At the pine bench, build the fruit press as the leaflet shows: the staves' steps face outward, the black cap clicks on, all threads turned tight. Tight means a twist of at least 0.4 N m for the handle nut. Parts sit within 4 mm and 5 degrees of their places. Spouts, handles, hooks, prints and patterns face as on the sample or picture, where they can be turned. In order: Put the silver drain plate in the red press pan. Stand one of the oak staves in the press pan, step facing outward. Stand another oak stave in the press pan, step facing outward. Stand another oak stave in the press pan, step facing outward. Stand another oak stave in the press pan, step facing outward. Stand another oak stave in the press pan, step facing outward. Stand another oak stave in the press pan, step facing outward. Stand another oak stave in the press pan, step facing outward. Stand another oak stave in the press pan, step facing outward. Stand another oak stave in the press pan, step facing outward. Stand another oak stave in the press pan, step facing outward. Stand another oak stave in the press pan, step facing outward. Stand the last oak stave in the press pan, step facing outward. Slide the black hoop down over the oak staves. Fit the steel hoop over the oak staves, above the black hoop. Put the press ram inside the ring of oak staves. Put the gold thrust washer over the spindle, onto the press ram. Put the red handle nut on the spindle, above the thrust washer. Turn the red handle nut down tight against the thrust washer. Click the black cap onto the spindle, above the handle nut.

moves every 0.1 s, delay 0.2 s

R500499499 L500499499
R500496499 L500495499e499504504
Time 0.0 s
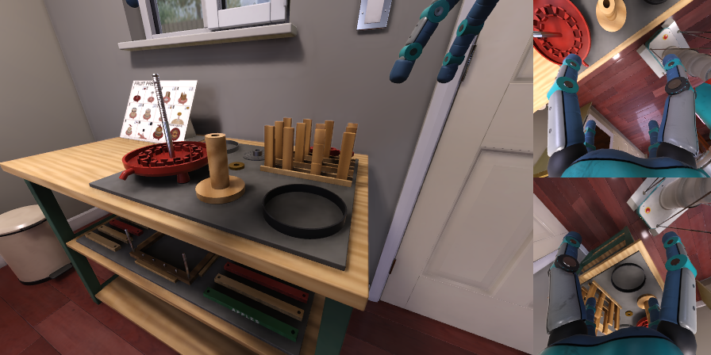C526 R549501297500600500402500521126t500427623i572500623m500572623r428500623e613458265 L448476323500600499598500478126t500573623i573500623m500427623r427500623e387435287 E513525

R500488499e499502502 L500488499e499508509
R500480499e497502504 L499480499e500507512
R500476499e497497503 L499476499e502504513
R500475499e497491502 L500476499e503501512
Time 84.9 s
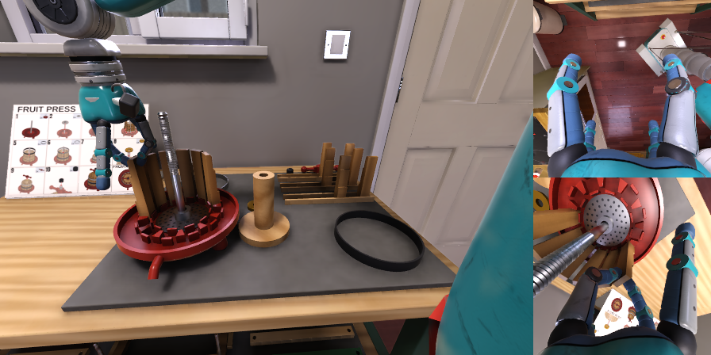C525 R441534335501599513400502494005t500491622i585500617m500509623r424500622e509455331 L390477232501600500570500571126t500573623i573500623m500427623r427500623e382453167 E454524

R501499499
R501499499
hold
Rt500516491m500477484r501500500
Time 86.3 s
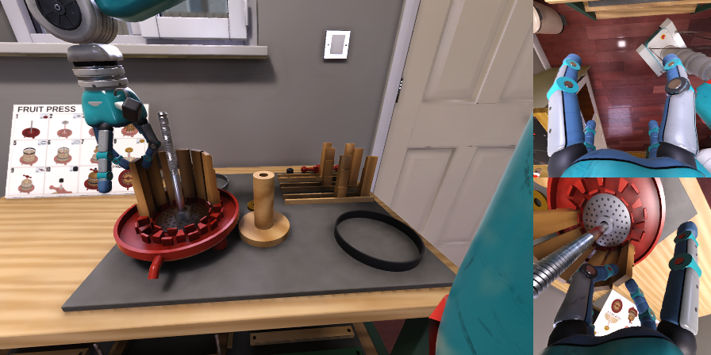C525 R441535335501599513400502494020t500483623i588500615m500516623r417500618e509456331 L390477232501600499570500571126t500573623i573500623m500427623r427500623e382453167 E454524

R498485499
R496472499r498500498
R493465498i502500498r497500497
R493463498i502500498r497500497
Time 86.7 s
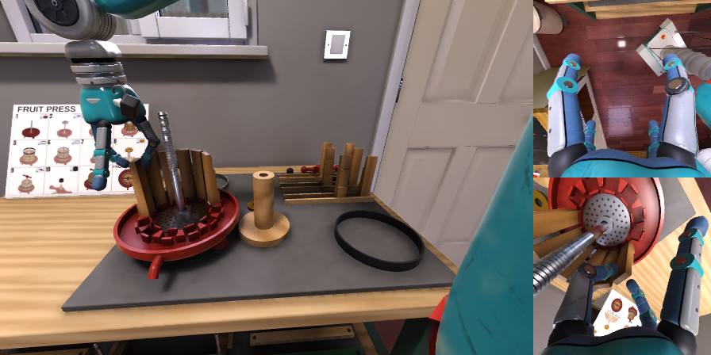C525 R441533335501599513400502494022t500483623i593500612m500518623r408500613e509455331 L390477232501600499570500571126t500573623i573500623m500427623r427500623e382453167 E454524

R501456503499499500500i502500498r494500494e505479495
R514453509499497499500i502500498
R533470519500487498500
R548493528500476497500r497500497
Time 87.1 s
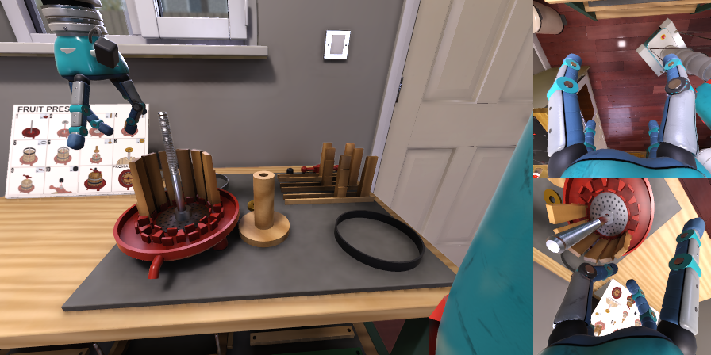C525 R439516336501599513400502493022t500483623i591500613m500518623r409500613e510447329 L390477232501600499570500571126t500573623i573500623m500427623r427500623e383453167 E454524

R555508534499473496500r497500497e551500525
R556514535499474496500e550503521
R556516534499475496500e550508518
R556516534499476496500e549510514
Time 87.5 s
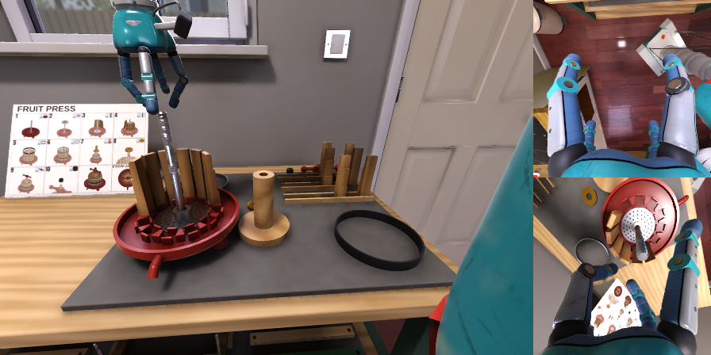C525 R457510347502599512407506465022t500483623i590500614m500518623r407500612e527443337 L390477232501600499570500571126t500573623i573500623m500427623r427500623e382453167 E454524

R558516531498475496500e549510510
R560516527497475496500e549509506
R561516521497475496500e549508502
R563516515497475495500
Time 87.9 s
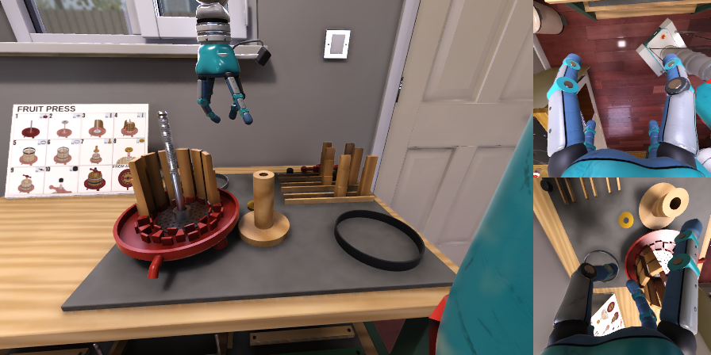C525 R482518362503599511427510433022t500483623i590500614m500518623r407500612e550447343 L390477232501600499570500571126t500573623i573500623m500427623r427500623e382453167 E454524

R565516509497475495500
R566516506497476496500
R565515505496476496500
R564515504495476496500
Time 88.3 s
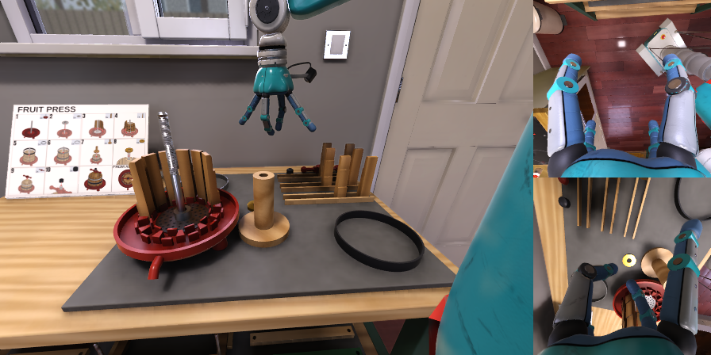C525 R509526369506600508457510410022t500483623i590500614m500518623r407500612e572451342 L390477232501600499570500571126t500573623i573500623m500427623r427500623e382453167 E454524

R563515504495477496500
R560515504495478497500
R544516502496483498500
R529517502498489499500
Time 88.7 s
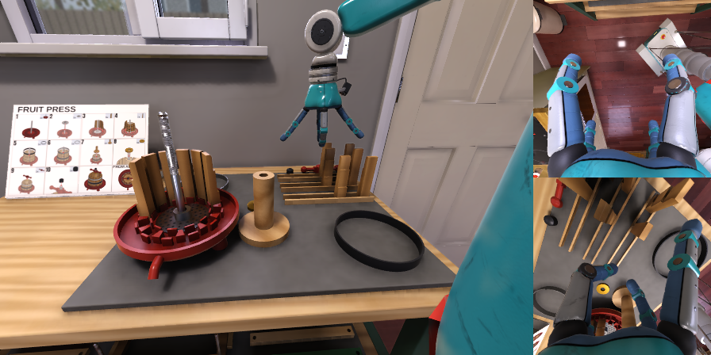C525 R538533371510599503492504400022t500483623i590500614m500518623r407500612e592454335 L390477232501600499570500571126t500573623i573500623m500427623r427500623e382453167 E454524

R513518501499495499500
R505518500
R500511500
R500503500
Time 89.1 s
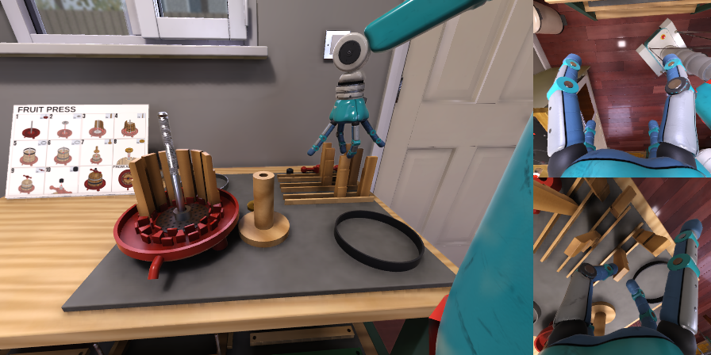C525 R552541372512599501510500400022t500483623i590500614m500518623r407500612e598455332 L390477232501600500570500571126t500573623i573500623m500427623r427500623e382453167 E454524

hold
hold
Rt500504500i506500495m500495500
hold
Rt500504500i506500495m500495500
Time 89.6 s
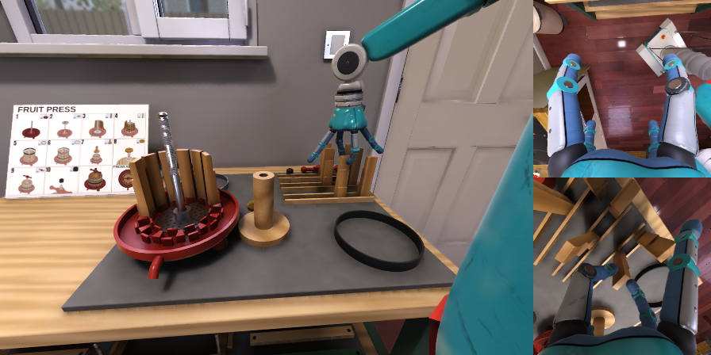C525 R552544372512599501510500400022t500483623i590500614m500518623r407500612e597456333 L390477232501600500570500571126t500573623i573500623m500427623r427500623e382453167 E454524

Rt500504500m500495500
Rt500504500m500495500
Rt500504500m500495500
Rt500501500m500498499
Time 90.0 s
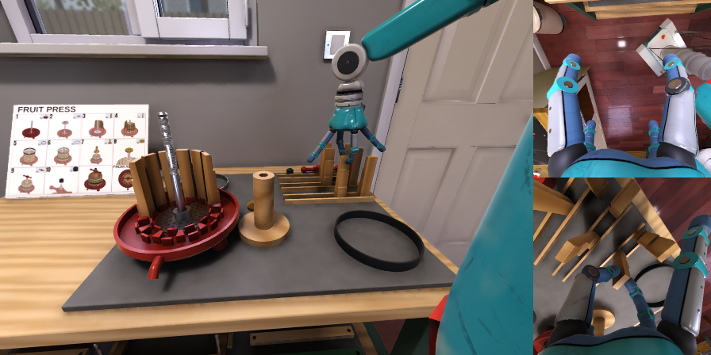C525 R552544372512599501510500400012t500487623i595500609m500513623r407500612e597456333 L390477232501600500570500571126t500573623i573500623m500427623r427500623e382453167 E454524

Rt500508495i499500501m500486492r498500498
Rt500516490i496500503m500476483r501500500
Rt500521485i494500505m500470476r503500502
R500492499i494500505m500471477r504500503
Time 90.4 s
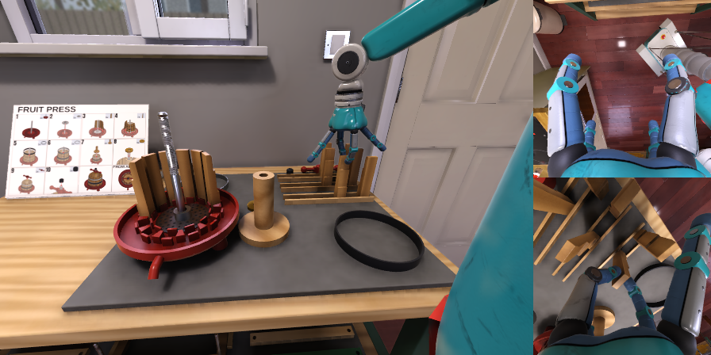C525 R552544372512599501510500400008t500489623i596500609m500511624r408500612e597456333 L390477232501600500570500571126t500573623i573500623m500427623r427500623e382453167 E454524

R500479499i495500504r503500502
R495470492501502500500i495500504
R486470478501505500500i495500504r501500500
R474474464502509499500
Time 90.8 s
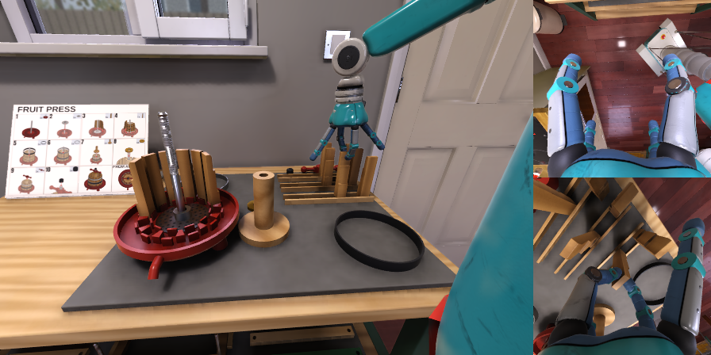C525 R551540372512599501510500400005t500491622i590500614m500510622r414500617e598455332 L390477232501600499570500571126t500573623i573500623m500427623r427500623e382453167 E454524

R466480455503513499500
R462485450504514499500e485493508
R462486448504514499500
R462486447504515500500
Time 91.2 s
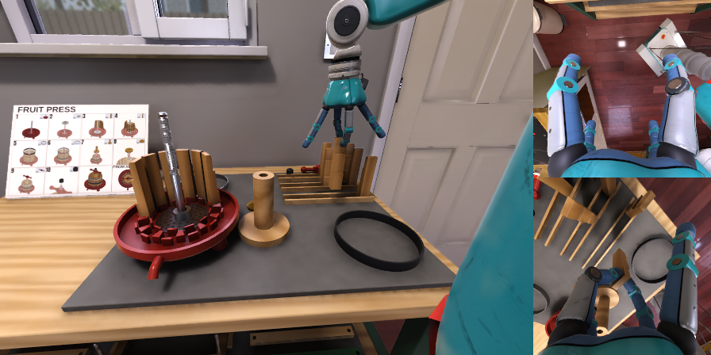C525 R541530358513599503497504400005t500491622i586500617m500510622r419500620e598453331 L390477232501600499570500571126t500573623i573500623m500427623r427500623e382453167 E454524

R462487447503515500500
R460486449503514500500e451487517
R457486452504515501500e442483514
R452485458504515501500
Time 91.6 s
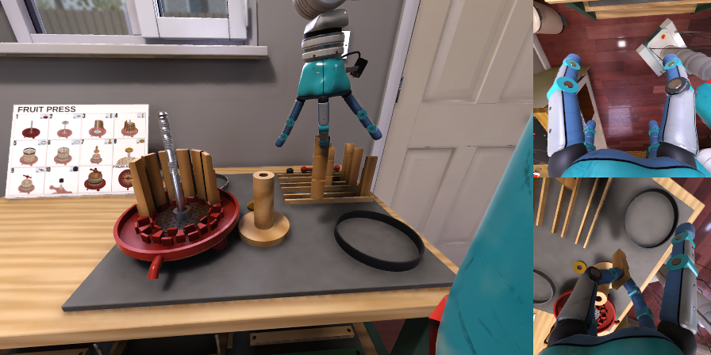C525 R524524335514599507476510403005t500491622i585500617m500510622r419500620e586449337 L390477232501600499570500571126t500573623i573500623m500427623r427500623e382453167 E454524

R446484467504515501500
R441485478504515501500
R439485487504515502500e436490491
R437485493504514502500e441491486
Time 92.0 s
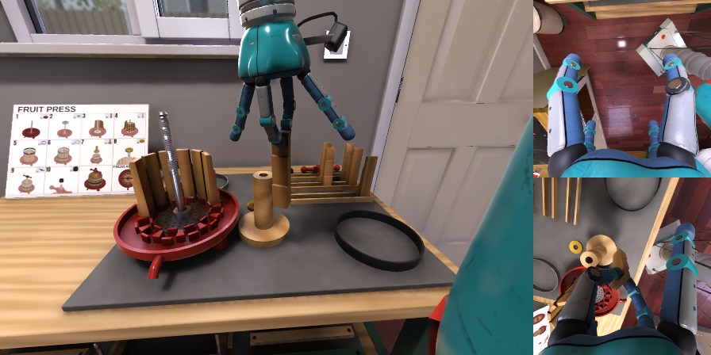C525 R503518317515598510456516412005t500491622i585500617m500510622r419500620e557442341 L390477232501600499570500571126t500573623i573500623m500427623r427500623e382453167 E454524

R437485496504513502500e444495482
R436486496505513502500e446499479
R437486496505513503500e448501476
R437490498504514503500e450505473
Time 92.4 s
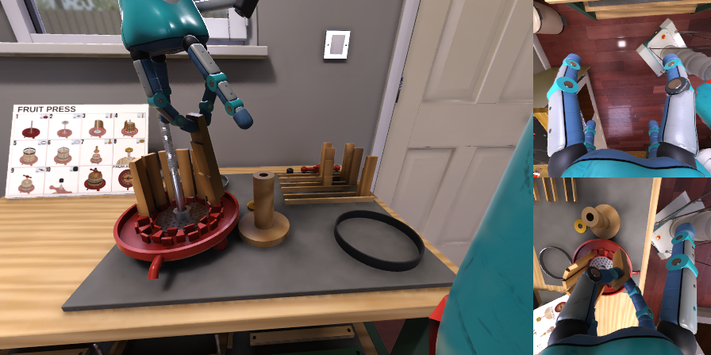C525 R475512314516598513437520425005t500491622i585500617m500510622r419500620e530439336 L390477232501600499570500571126t500573623i573500623m500427623r427500623e382453167 E454524

R439499501505514504500
R453517506504511503500
R477538512502506502500
R496545515
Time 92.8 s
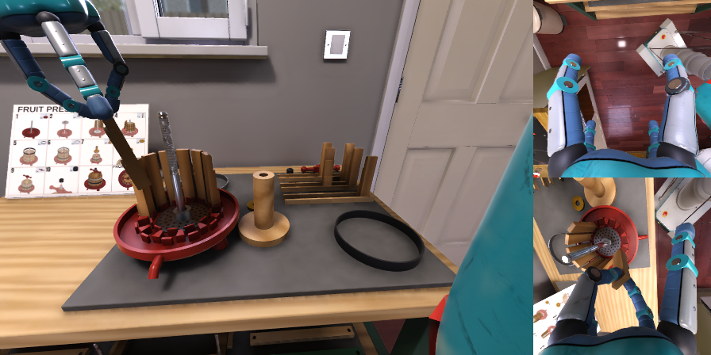C525 R447509313516597516423522441005t500491622i585500617m500510622r419500620e507441324 L390477232501600499570500571126t500573623i573500623m500427623r427500623e382453167 E454524

R503538513501501501500e500518507
R503524508
R502509502
hold
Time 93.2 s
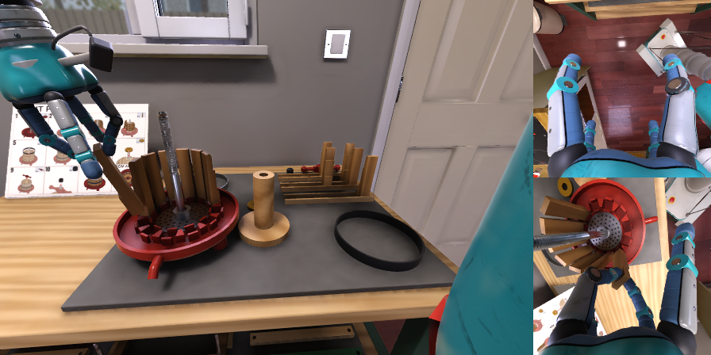C525 R442526318515597517419522446005t500491622i585500617m500510622r419500620e501452324 L390477232501600499570500571126t500573623i573500623m500427623r427500623e382453167 E454524

R501498500
hold
R500500499501501501500
R500505499503502503500
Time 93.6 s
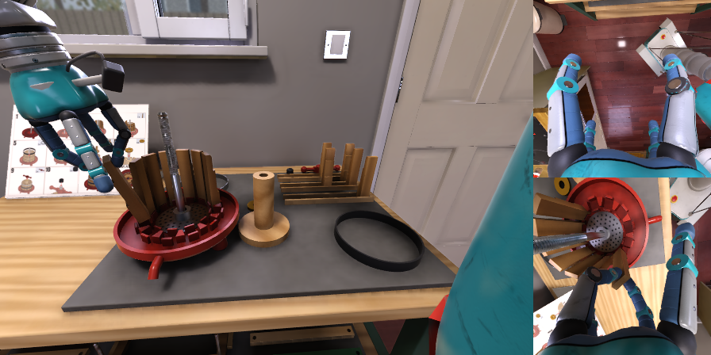C525 R442529319515597518419522446005t500491622i585500617m500510622r419500620e501454324 L390477232501600499570500571126t500573623i573500623m500427623r427500623e382453167 E454524

R500507499503502503500
R501504499
R500501498
R500499497
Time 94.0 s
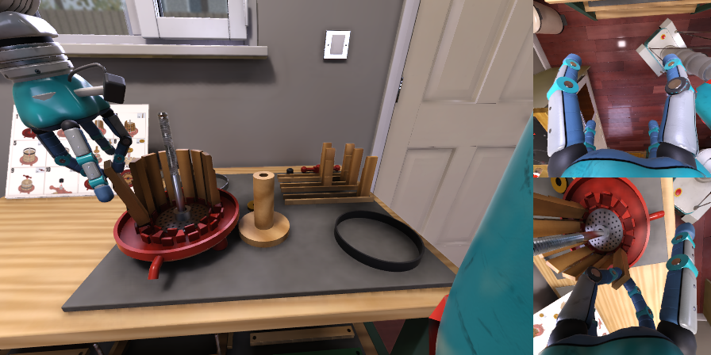C525 R442532319513597520417522449005t500491622i585500617m500510622r419500620e501454324 L390477232501600499570500571126t500573623i573500623m500427623r427500623e382453167 E454524

R500499496
R501499497499501500500
R501499501496501501500
R503498506493500502500
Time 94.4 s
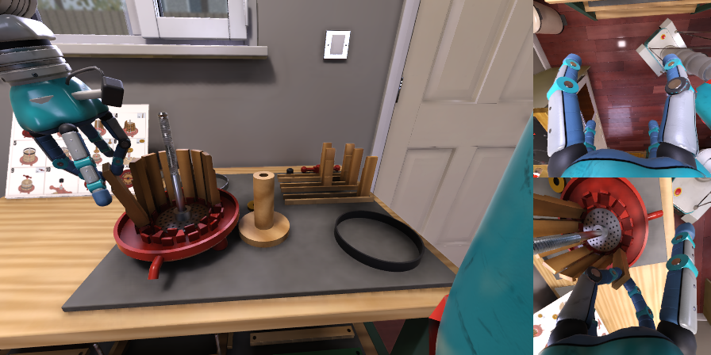C525 R442532318513597520417521449005t500491622i585500617m500510622r419500620e501454324 L390477232501600499570500571126t500573623i573500623m500427623r427500623e382453167 E454524

R504499510491500503500
R504499512490500504500
R504499513489500504500
R505501513489500503500
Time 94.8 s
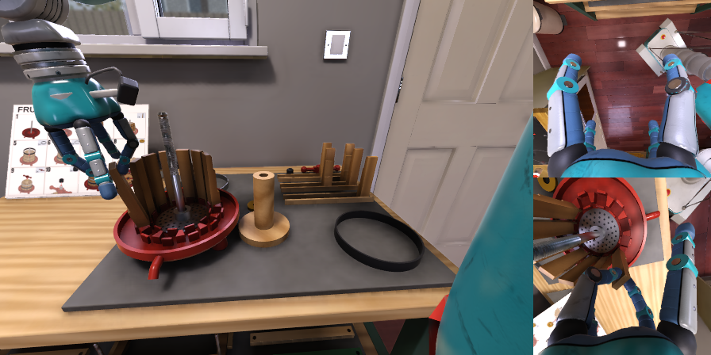C525 R442532321510599509416513447005t500491622i585500617m500510622r419500620e504456328 L390477232501600499570500571126t500573623i573500623m500427623r427500623e382453167 E454524

R504502511491500503500
R503502508494500502500
R502502505497500501500
R501503502
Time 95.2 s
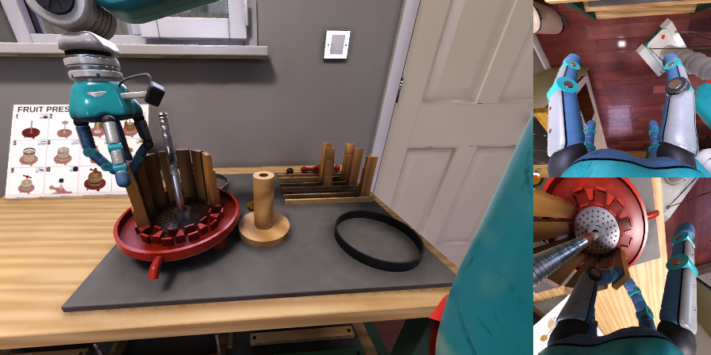C525 R444534326505600494416501446005t500491622i585500617m500510622r419500620e511460334 L390477232501600499570500571126t500573623i573500623m500427623r427500623e382453167 E454524

R501503500
hold
hold
hold
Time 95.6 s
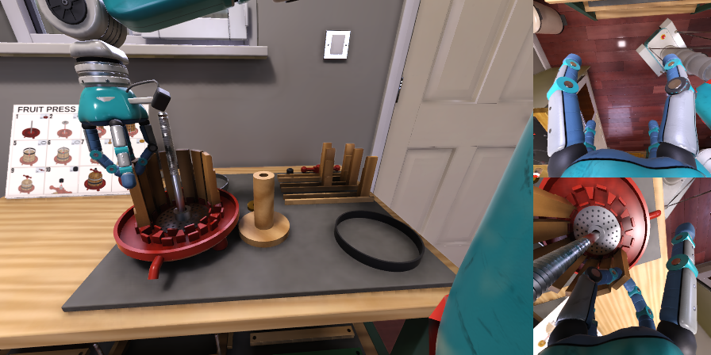C525 R444535327505600493416500446005t500491622i585500617m500510622r419500620e512462335 L390477232501600499570500571126t500573623i573500623m500427623r427500623e382453167 E454524

Rt500510494m500484490r498500499
Rt500501500m500499500r499500500
Rt500498500m500501500
Rt500498500m500503500
Rt500497499m500503499
Rt500495500i503500498m500506500r496500497
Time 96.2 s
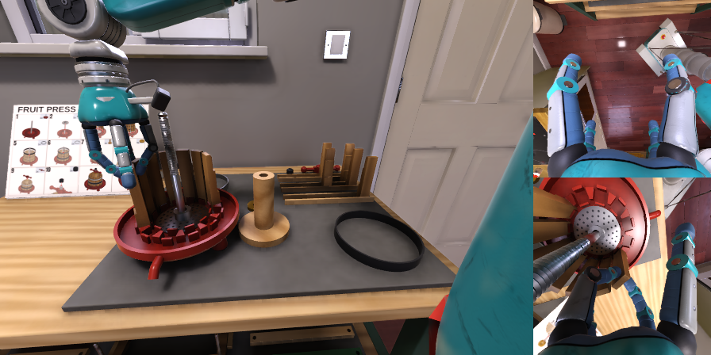C525 R444535327505600493416500446009t500489623i585500617m500511623r419500620e512462335 L390477232501600499570500571126t500573623i573500623m500427623r427500623e382453167 E454524

Rt500495500i506500496r491500494
Rt500496501i508500494
Ri507500494r491500493
Ri506500495r494500495
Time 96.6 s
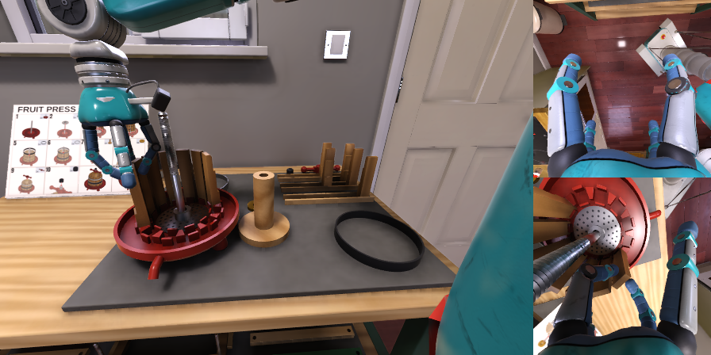C525 R444535327505600493416500446019t500484622i588500615m500516623r414500617e512462335 L390477232501600499570500571126t500573623i573500623m500427623r427500623e382453167 E454524

R500492499i503500497e498494498
R498479497i503500497r497500498e500488497
R495470495i503500497r496500497e499487496
R493467494i502500498e496484493
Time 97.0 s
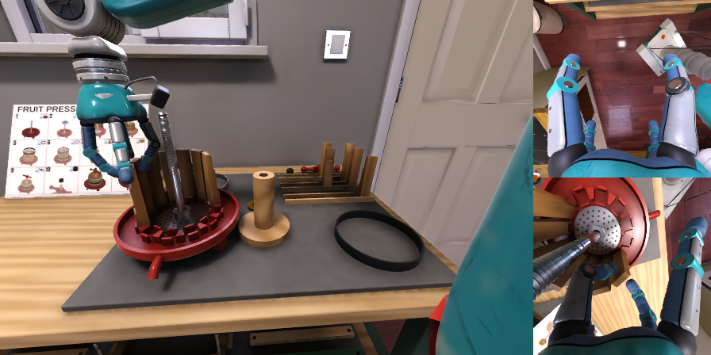C525 R444533327505600493416500446022t500482623i592500612m500518623r409500613e512461334 L390477232501600499570500571126t500573623i573500623m500427623r427500623e382453167 E454524

R494461494499500500500i502500498r496500497
R497449496r497500497
R504443502500501500500
R512445509500503500500i504500497e513474498
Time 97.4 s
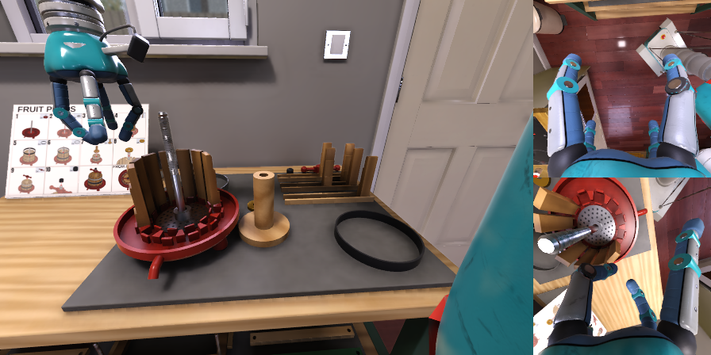C525 R441517325505600492415500447022t500482623i590500613m500518623r406500610e511454332 L390477232501600499570500571126t500573623i573500623m500427623r427500623e382453167 E454524

R522461520500511499500e521479504
R532484531500523498500
R540504539501529497500i503500497
R543515542501530496500i503500497
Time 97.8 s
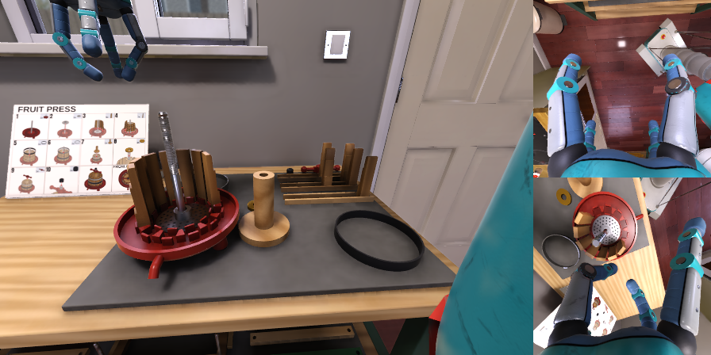C525 R447498331504600492409501458022t500482623i592500612m500518623r404500608e516444332 L390477232501600500570500571126t500573623i573500623m500427623r427500623e382453167 E454524

R543519542501529496500i503500497e536504515
R543519542502528497500i502500498e535503512
R544519542502528497500e535506511
R545520541502528497500e533508509
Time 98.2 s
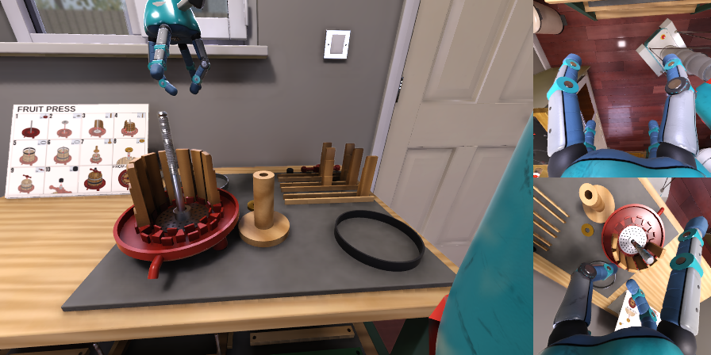C525 R466505350506599491400506501022t500482623i593500612m500518623r404500608e532445339 L390477232501600500570500571126t500573623i573500623m500427623r427500623e382453167 E454524

R547520538503528497500i502500498e533507507
R549520533504528497500i502500498e534506505
R553520528504528496500i502500498e536505503
R556520524503528496500e537505501
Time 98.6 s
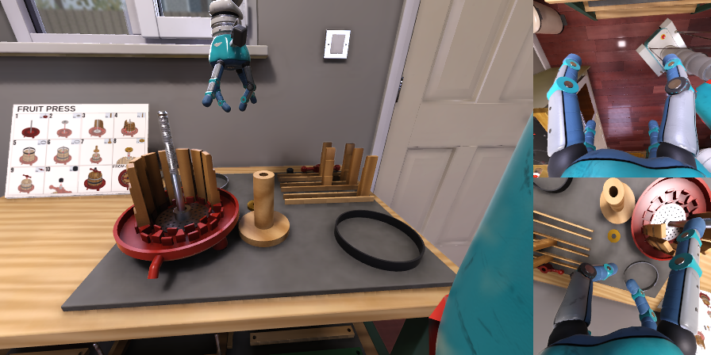C525 R486514367506600493410509543022t500482623i591500613m500518623r404500608e547447343 L390477232501600499570500571126t500573623i573500623m500427623r427500623e382453167 E454524

R557520521504528497500e538505499
R557520518504528497500e537505497
R558519518505528497500e536505495
R558520518505528497500e534506493
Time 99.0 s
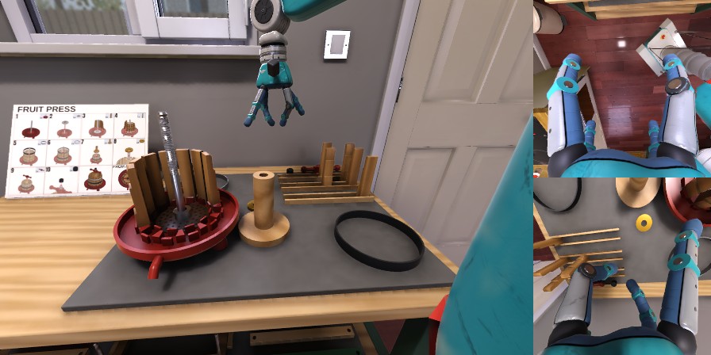C525 R511524378509599495437509577022t500482623i590500614m500518623r404500608e564450344 L390477232501600499570500571126t500573623i573500623m500427623r427500623e382453167 E454524

R557520517505527498500e530506493
R554518516506525498500
R545517514505521498500
R530517509503514499500
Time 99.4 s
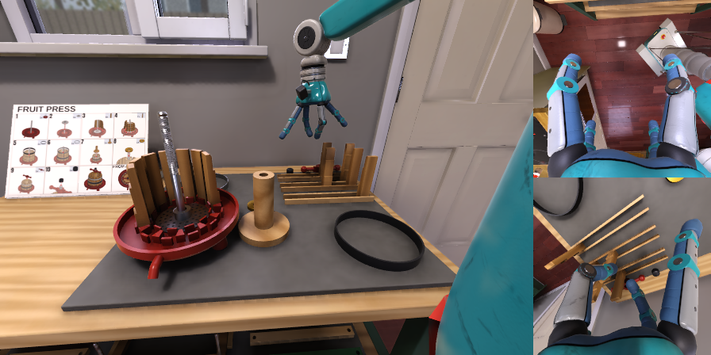C525 R536533385511599499474504597022t500482623i590500614m500518623r404500608e578452341 L390477232501600499570500571126t500573623i573500623m500427623r427500623e382453167 E454524

R516518505502507499500
R506519502
R501515500
hold
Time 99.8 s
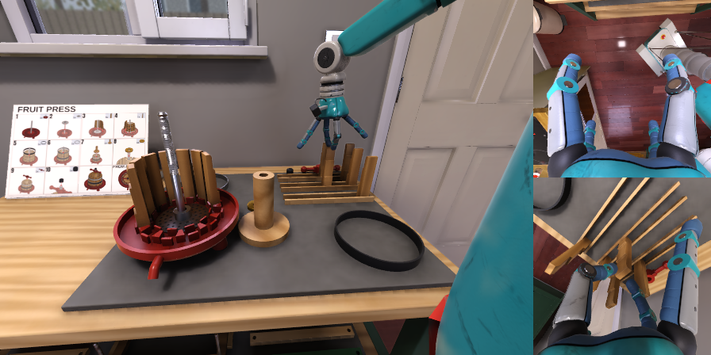C525 R547541389513599501493500600022t500482623i590500614m500518623r404500608e584455340 L390477232501600500570500571126t500573623i573500623m500427623r427500623e382453167 E454524

R500500499
hold
hold
Rt500505500i506500495m500495500
hold
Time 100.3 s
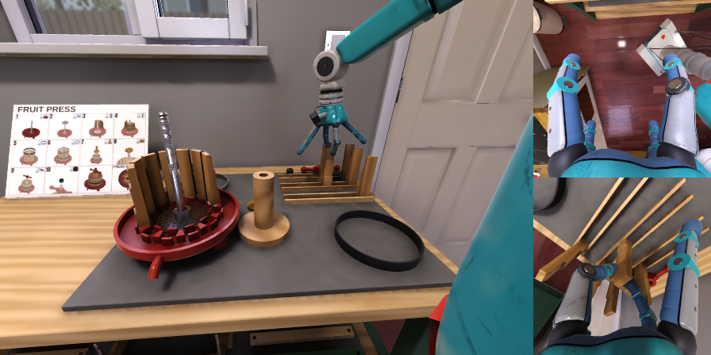C525 R547544389513599501492500600022t500482623i590500614m500518623r404500608e583456341 L390477232501600500570500571126t500573623i573500623m500427623r427500623e382453167 E454524

Ri506500495m500495500
Rt500505500m500494500
Rt500505500m500495500
Rt500505500m500494500
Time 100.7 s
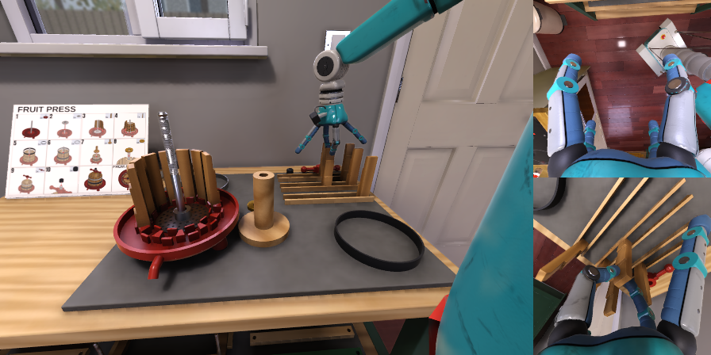C525 R547544389513599501492500600013t500487623i595500610m500513623r404500608e583456340 L390477232501600499570500571126t500573623i573500623m500427623r427500623e382453167 E454524

Rt500504498m500493496
Rt500511492i498500502m500481487r504500503
Rt500519486i495500504m500471477r505500504
Rt500521485i493500506m500471476r505500504
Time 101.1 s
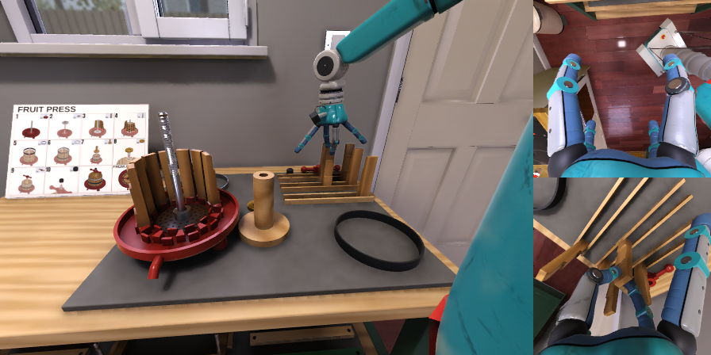C525 R547544389513599501492500600008t500489624i596500609m500511624r404500608e583456340 L390477232501600500570500571126t500573623i573500623m500427623r427500623e382453167 E454524

R500492499m500472478r505500504
R500479499i495500504r505500504
R501465499500501501500i495500504r505500504
R501455499501502501500i495500503r506500504
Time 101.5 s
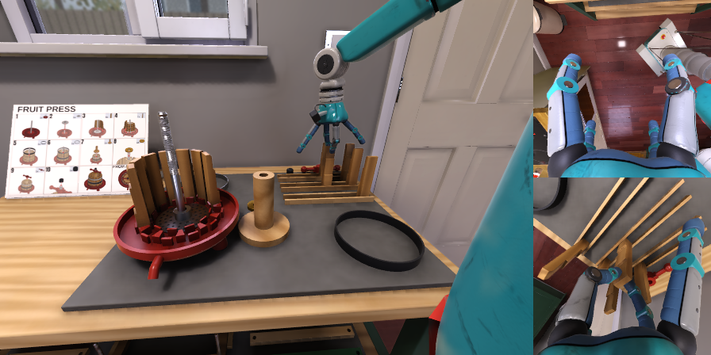C525 R547542389513599501492500600005t500490622i590500614m500509622r409500613e583456340 L390477232501600499570500571126t500573623i573500623m500427623r427500623e382453167 E454524

R499447498501502500500
R496441495501502500500i498500501r506500503
R487444487501503500500i496500502r506500503e505486492
R474457475502505500500i495500503r506500503e500487495
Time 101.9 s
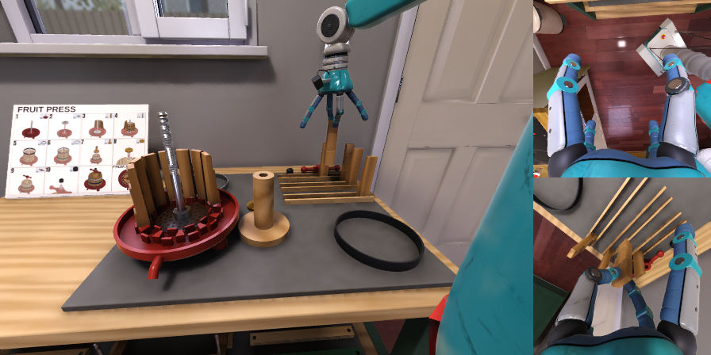C525 R546522389512599502495499600005t500490622i584500617m500509622r415500617e588452337 L390477232501600499570500571126t500573623i573500623m500427623r427500623e382453167 E454524

R463472465503507501500e496490498
R457487460504507501500i495500502r504500502e490491501
R454495458504507501500
R453498457503507501500r503500502
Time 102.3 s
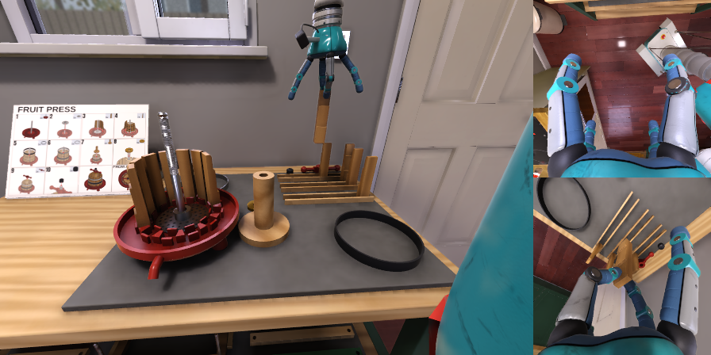C525 R534505377511599506503494600005t500490622i580500620m500509622r421500620e589446334 L390477232501600499570500571126t500573623i573500623m500427623r427500623e382453167 E454524

R452499457503507502500i497500501
R453499458504507502500
R453498458504508502500e462485505
R453498458503508502500e457484503
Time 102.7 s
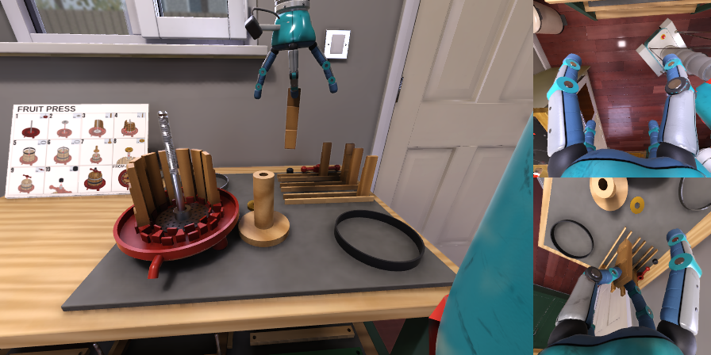C525 R512505359510599510513488598005t500490622i576500621m500509622r424500622e579442337 L390477232501600499570500571126t500573623i573500623m500427623r427500623e382453167 E454524

R454498457503507502500e454486500
R453499457503507503500e451488497
R453498457503507503500e448489494
R453498457503507503500e446489489
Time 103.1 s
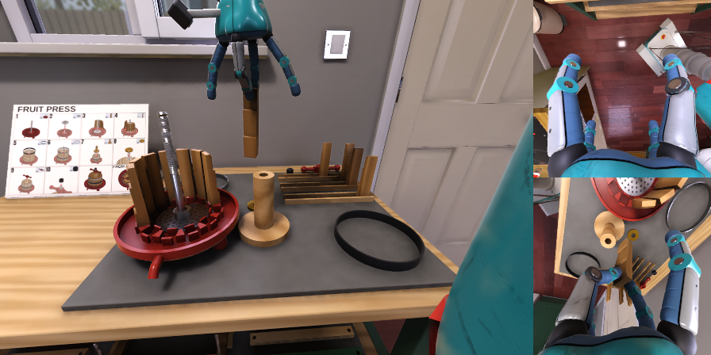C525 R492505340509598515524483596005t500490622i575500622m500509622r425500622e560436338 L390477232501600499570500571126t500573623i573500623m500427623r427500623e382453167 E454524

R454498458504507503500
R454498457504507503500
R454505460503507503500
R456516466503507503500
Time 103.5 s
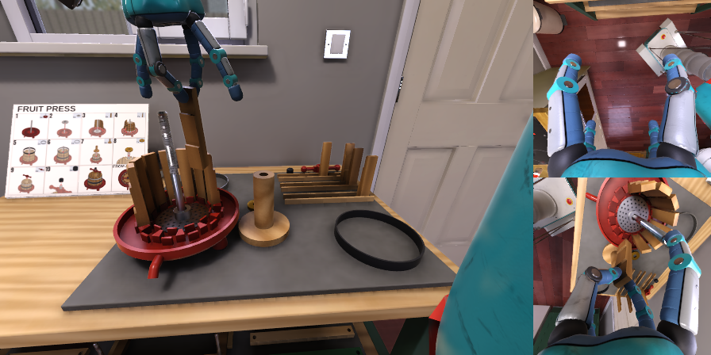C525 R471505322506598520535479591005t500490622i575500622m500509622r425500622e537431333 L390477232501600499570500571126t500573623i573500623m500427623r427500623e382453167 E454524

R465529479502505502500e457513483
R481541497501502502500
R493544509501501501500
R498536512
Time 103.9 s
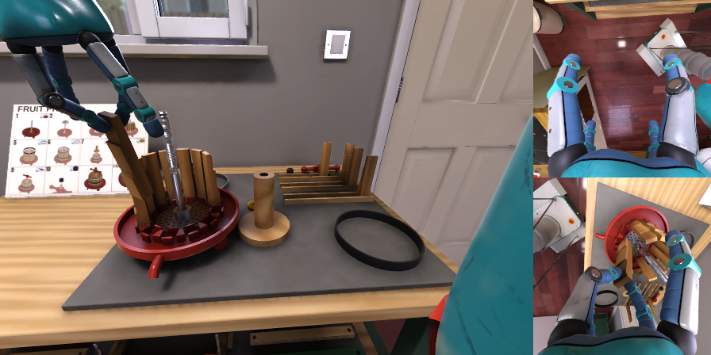C525 R454515310505597523543477587005t500490622i575500622m500509622r425500622e514434325 L390477232501600500570500571126t500573623i573500623m500427623r427500623e383453167 E454524

R499522507
R500509502
hold
hold
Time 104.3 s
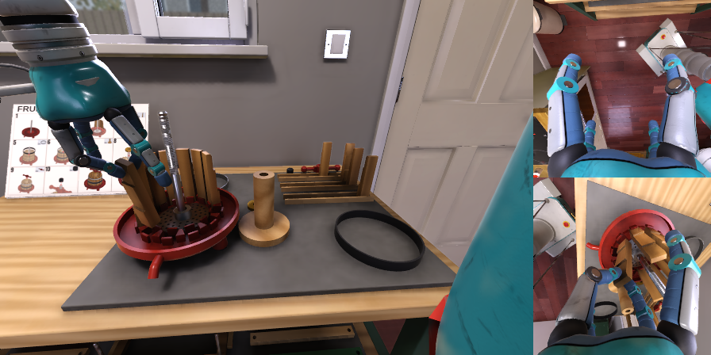C525 R452529314505597523544477587005t500490622i575500622m500509622r425500622e509443326 L390477232501600499570500571126t500573623i573500623m500427623r427500623e383453167 E454524

hold
R501502499500500502500
R501505499499500503500
R502505499
R501502499
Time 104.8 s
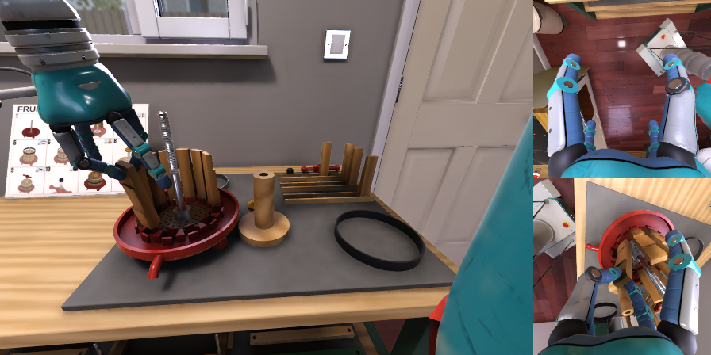C525 R452529314504597523544478587005t500490622i575500622m500509622r425500622e510443327 L390477232501600500570500571126t500573623i573500623m500427623r427500623e382453167 E454524

R501500497
R502500496
hold
R501499500498501500500
